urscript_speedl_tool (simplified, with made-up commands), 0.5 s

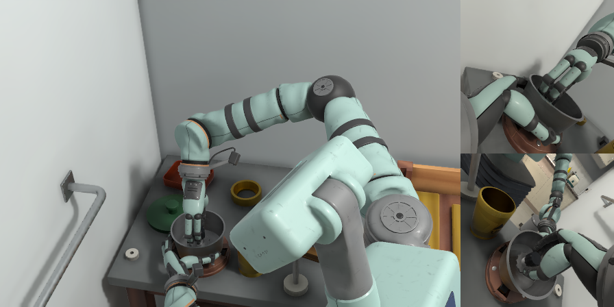R -118 999 1013, 1 100 0, -20 0 -98, 34, tips 13 16 104, 18 63 105, 4 62 105. L -125 1026 999, 56 17 81, 82 0 -57, 81, tips 13 13 101, 18 -98 99, 4 -96 102. Base. Camera 1072, -3 62 79, 100 5 0

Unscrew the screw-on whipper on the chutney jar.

right: speedl(in_tool([0.000, 0.000, 0.008, 0.00, -0.01, 1.58]), a=5)
right: rq_move(179)
right: set_thumb([0.000, 0.010, 0.000])
right: set_index([0.000, -0.009, 0.000])
right: set_middle([0.000, -0.011, 0.000])
left: speedl(in_tool([0.000, 0.000, 0.000, 0.00, 0.00, 0.00]), a=5)
left: rq_move(0)
left: set_thumb([0.000, 0.000, 0.000])
left: set_index([0.000, 0.000, 0.000])
left: set_middle([0.000, 0.000, 0.000])
set_base([0.000, 0.000, 0.000])
